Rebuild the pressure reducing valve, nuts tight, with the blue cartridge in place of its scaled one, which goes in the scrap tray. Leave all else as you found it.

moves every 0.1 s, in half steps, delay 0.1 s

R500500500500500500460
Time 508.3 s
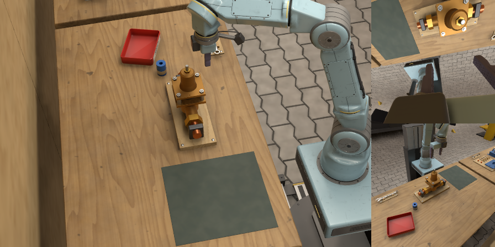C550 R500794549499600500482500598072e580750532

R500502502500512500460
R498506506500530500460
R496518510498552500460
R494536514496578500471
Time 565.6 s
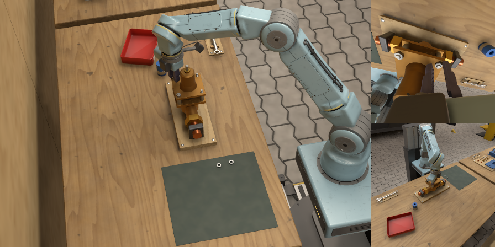C550 R475833571503600498452503588018e551768553

R496504500504572500500
R498500504
R500500502498474500500
R504500502496424500500
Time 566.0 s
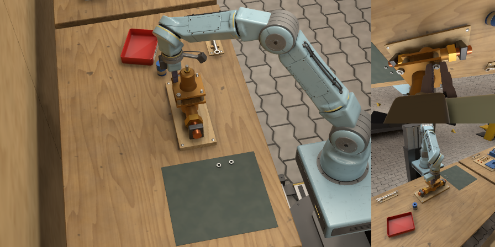C550 R474834572502600499474501596012e551768551

R504500504496398500500
R504500504498392502500
R502500504496396502500
R502500504496398502510
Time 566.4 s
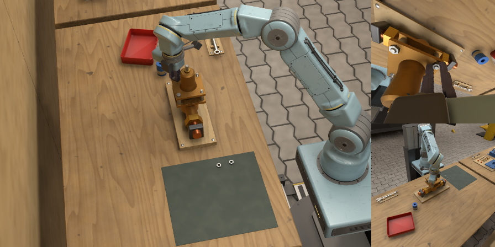C550 R475834573503600499413503549012e552769556

R502500504496424502506
R504500502498468500500
R502500500500508500500
R502500496502538500497
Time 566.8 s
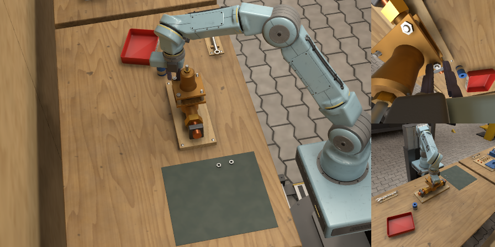C550 R476834573502600499402503521018e553769557

R502500494500554496500
R502498492496558490500
R498498486496542490500
R488500478498518494500
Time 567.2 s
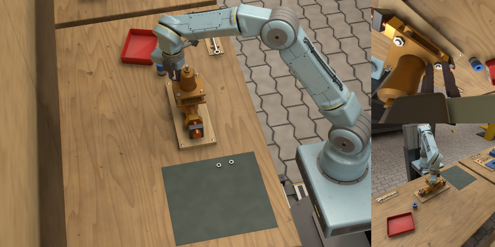C550 R476833572506600496416507554016e552769556

R484500478
R488500490
R496500510
R508502526
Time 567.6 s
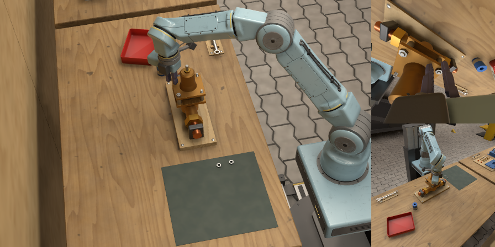C550 R473833570507600495418509557015e548771555

R516500530
R520500536
R518500528
R516502510
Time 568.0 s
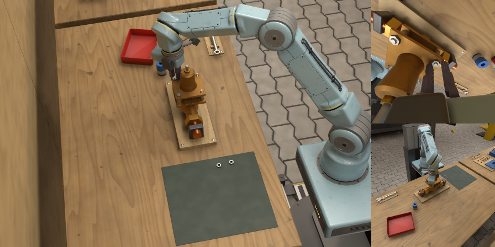C550 R477833575508600495418509557015e550770556

R504500488
R490500476
R480500472
R478500464
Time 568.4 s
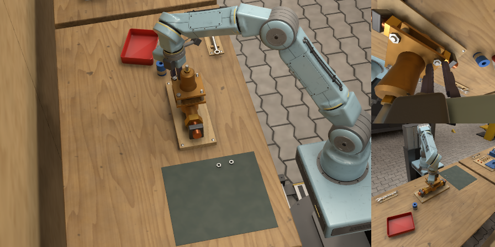C550 R476833572507600496418508557016e551770555

R482500474
R488500490
R496500510
R508502526
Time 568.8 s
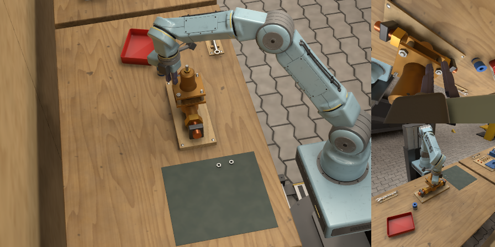C550 R473833570507600495418509557015e548771555

R516500530e514498520
R520500536
R518500528
R516500510
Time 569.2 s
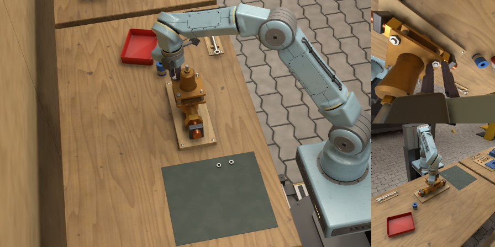C550 R477833575508600495418509557015e551770558

R504500488
R490500476
R482500472
R478500466
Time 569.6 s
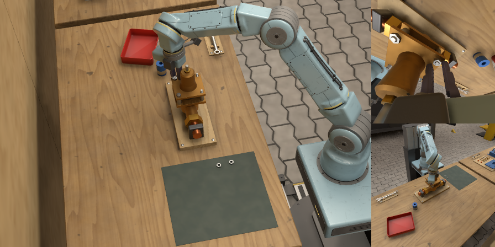C550 R476833572507600496418508557016e551770556

R482500474
R488500488
R498500510
R506500526
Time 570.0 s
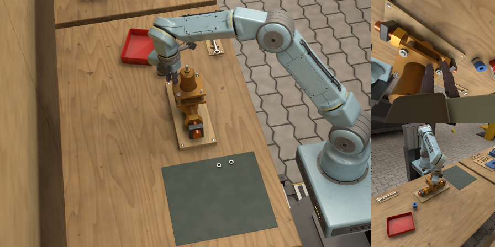C550 R473833570507600495418509557015e549771556

R516500530
R520500536
R518500528
R516500510
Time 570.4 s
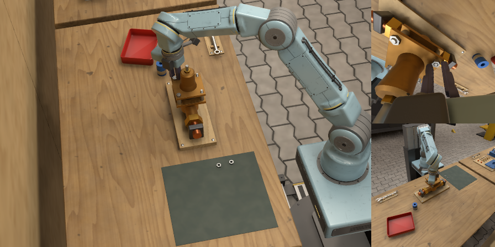C550 R477833575508600495418509557015e551770557

R506498490
R492498476
R480502472
R476502464
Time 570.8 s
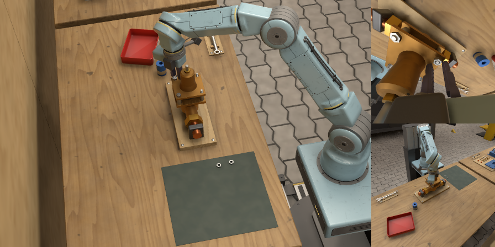C550 R476833572507600496418508557016e551770556

R484500476
R494498494
hold
R500500504
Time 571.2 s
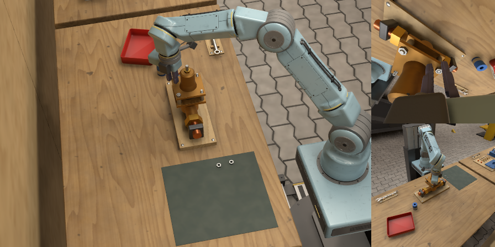C550 R474833570507600495418509557015e549771555

hold
hold
hold
R498502500
R498502504
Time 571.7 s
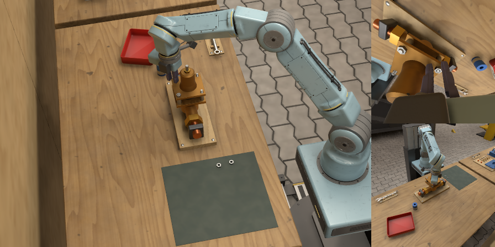C550 R474833570507600495418509557015e549771555

R502500512
R508500522
R516500532
R520500532
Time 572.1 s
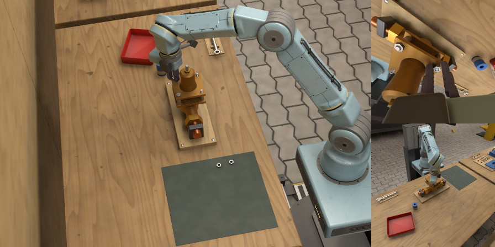C550 R476833572508600494418509557015e550771557

R516500522
R512500502
R500498482
R486500474
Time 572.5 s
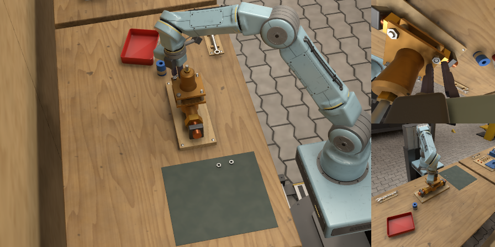C550 R478833574507600495418509557016e552769557

R478500468
R478500466
R484500482
R492500498
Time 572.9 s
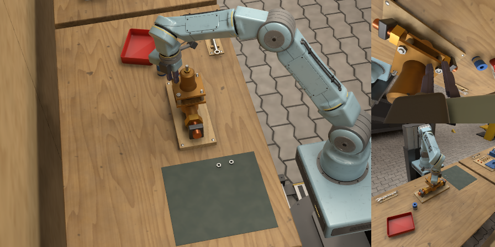C550 R474833569507600496418509557015e549771555

R502500516
R510500528
R518498532
R520498534
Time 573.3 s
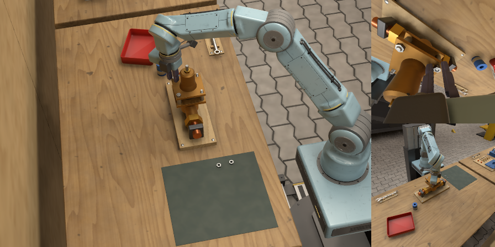C550 R475833571508600495418509556015e549771556

R518500524
R512500502
R500498482
R486500474
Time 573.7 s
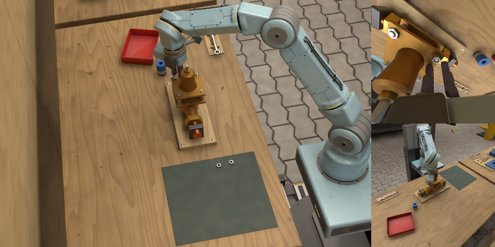C550 R478833575507600495418509557015e552769557

R480502470
R478502464
R484500480
R490498498
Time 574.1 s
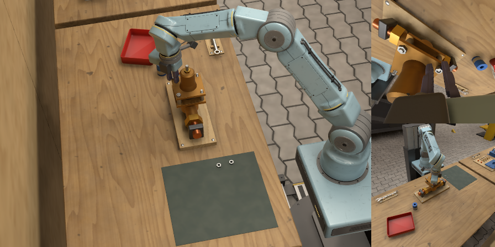C550 R474833569507600496418509557015e550770555

R500500518
R512500528
R520500532
R520500536
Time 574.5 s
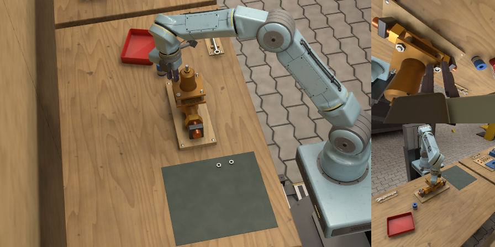C550 R476832572508600495418509556015e550770556

R516500522
R512500502
R500500482
R488500474
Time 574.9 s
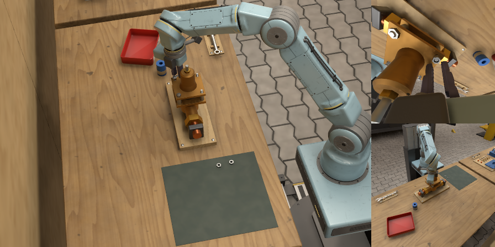C550 R478832574507600496418508557016e552769557

R478500470
R478500466
R484500480
R490500496
